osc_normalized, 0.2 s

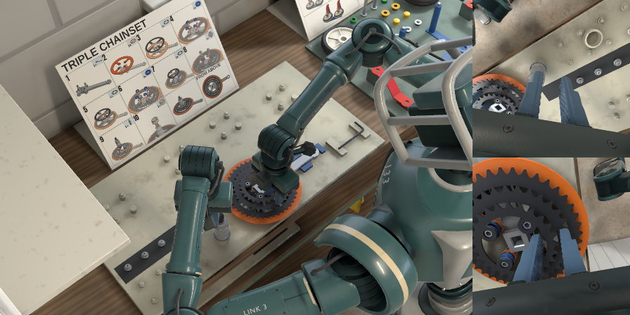R 373 86 55, 1 -1 -100, -100 10 -1, 23. L 379 285 173, -1 1 -100, 75 66 0, 21. Base. Camera -178 693 1347, 43 -39 -81, -71 -70 -4

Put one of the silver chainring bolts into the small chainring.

[-0.004, -0.020, 0.041, 0.001, 0.001, 0.014, 0.59, 0.128, 0.089, -0.094, 0.001, -0.001, 0.042, 0.61, 0.000, 0.000, 0.000]
